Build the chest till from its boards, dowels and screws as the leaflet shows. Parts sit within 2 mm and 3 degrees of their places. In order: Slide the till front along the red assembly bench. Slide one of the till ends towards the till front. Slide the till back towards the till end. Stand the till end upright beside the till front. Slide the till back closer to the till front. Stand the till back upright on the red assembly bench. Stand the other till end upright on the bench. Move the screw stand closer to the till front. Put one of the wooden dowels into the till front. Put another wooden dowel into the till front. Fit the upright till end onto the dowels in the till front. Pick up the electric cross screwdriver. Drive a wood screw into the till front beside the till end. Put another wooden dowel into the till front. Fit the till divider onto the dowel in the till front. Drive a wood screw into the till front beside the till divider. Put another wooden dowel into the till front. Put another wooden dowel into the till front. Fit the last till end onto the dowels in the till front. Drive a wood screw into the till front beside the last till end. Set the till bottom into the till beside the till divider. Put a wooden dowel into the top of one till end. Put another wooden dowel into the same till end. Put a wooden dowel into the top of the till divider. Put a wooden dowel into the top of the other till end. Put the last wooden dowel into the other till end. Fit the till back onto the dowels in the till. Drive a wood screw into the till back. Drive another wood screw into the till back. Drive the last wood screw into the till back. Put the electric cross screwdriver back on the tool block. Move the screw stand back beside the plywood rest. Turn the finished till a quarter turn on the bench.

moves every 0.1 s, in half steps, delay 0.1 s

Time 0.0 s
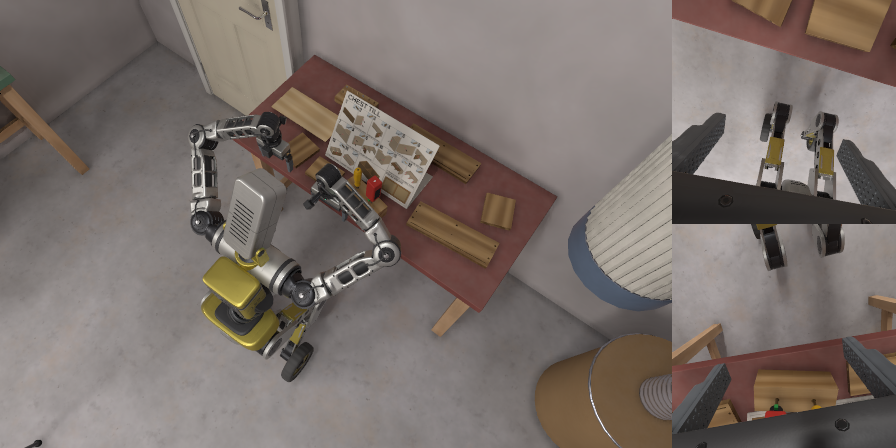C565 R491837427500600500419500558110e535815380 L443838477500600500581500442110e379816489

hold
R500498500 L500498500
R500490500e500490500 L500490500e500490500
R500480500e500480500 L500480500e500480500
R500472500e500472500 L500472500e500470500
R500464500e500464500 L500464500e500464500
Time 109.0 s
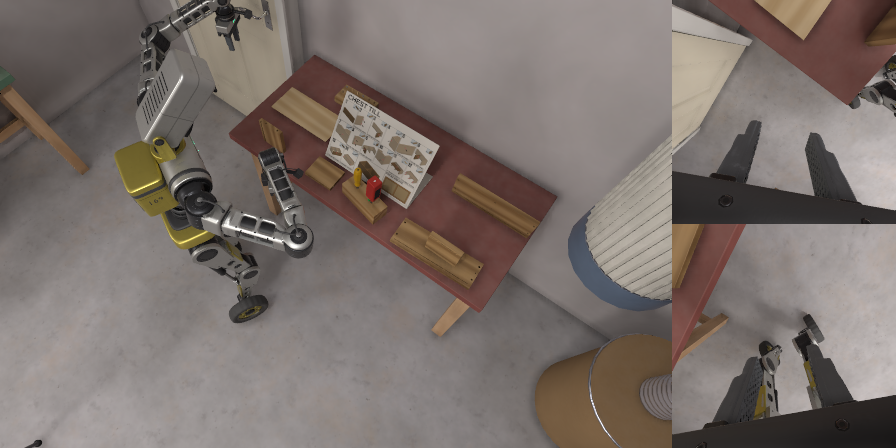C565 R447843447500600500513500401045e470795379 L401814599501600501471501404045e335784573

B555497444
B559497440
B559497439
B556497442
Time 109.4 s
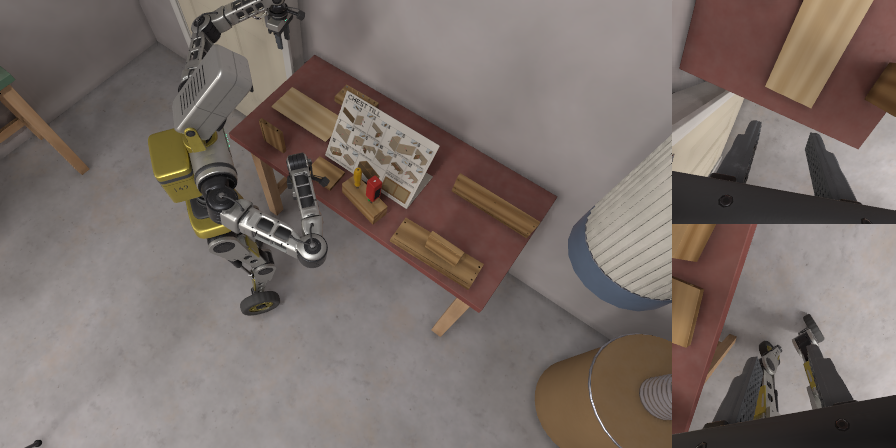C565 R473844441500600500493500400045e482795369 L458815599500600500452500412045e392784587

B550497448
L498498500500500500500 B542498457
B530499469
L496498500 B517499482
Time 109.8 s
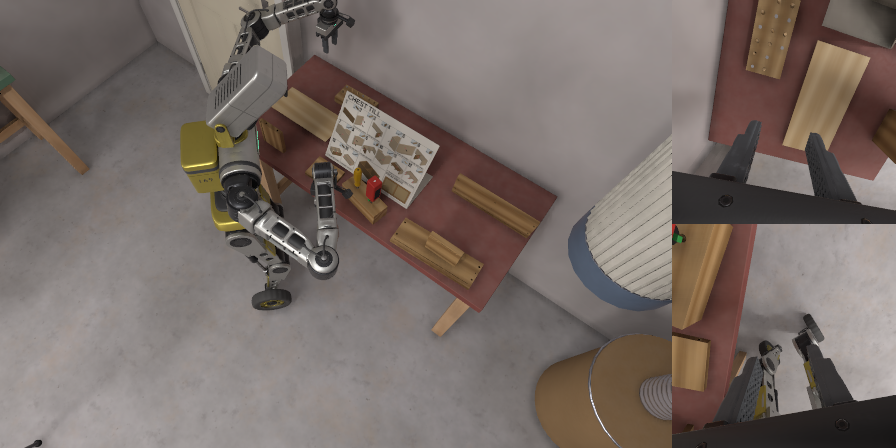C565 R489844433499600500480500402045e488795361 L496815592500600500441500420045e428784589

L492498502
hold
hold
hold
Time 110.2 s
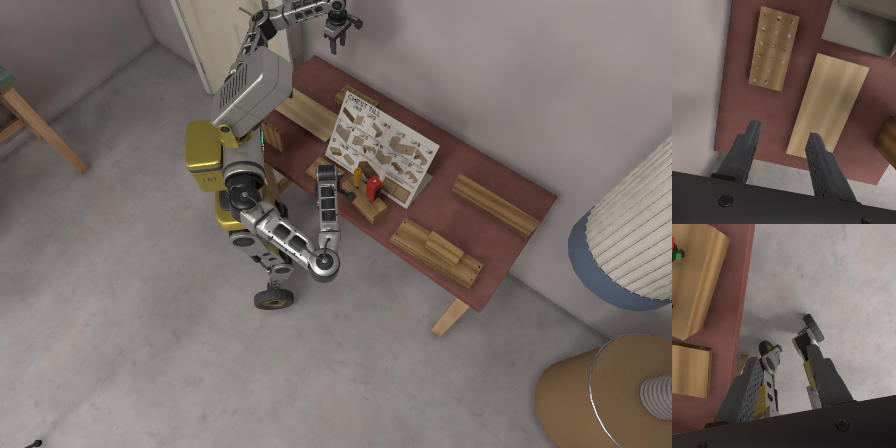C565 R489844432500600500479500402045e488795360 L498814592500600500440500420045e430784589

hold
hold
hold
L506520500500500500540
L514544501500500500540
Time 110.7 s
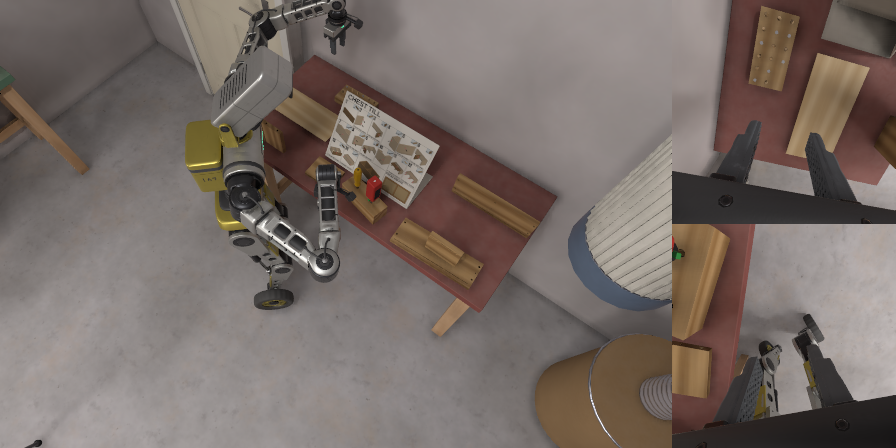C565 R489844432500600500479500402045e488795361 L498815592500600500440500420045e431785589

L524572501500500500540
L532594501500500500535
L536608499
L538612499500502500500
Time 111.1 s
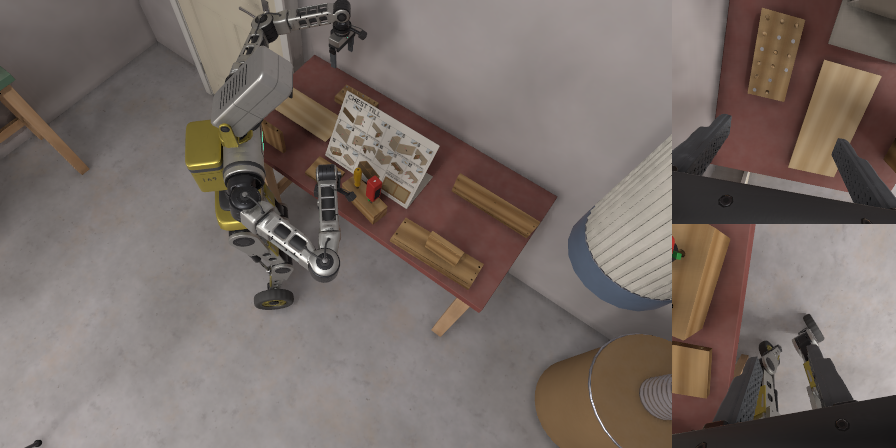C565 R489844432500600500479500402045e488795361 L503830592500600500440500420110e433788589

L536612501
L536612503
L538612503e543534480
L536606501e545530478
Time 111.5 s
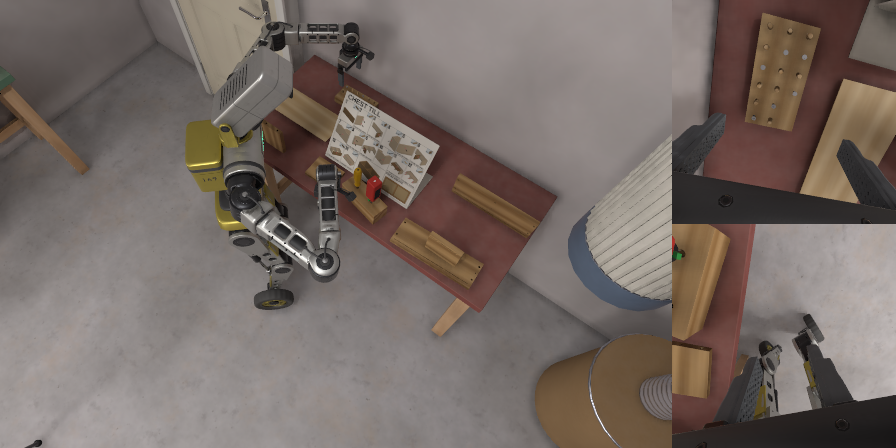C565 R489844432500600500479500402045e488794361 L512858592499600500439499421110e443797585

L528582499e537526479
L520552501e525524483
L510526500
hold
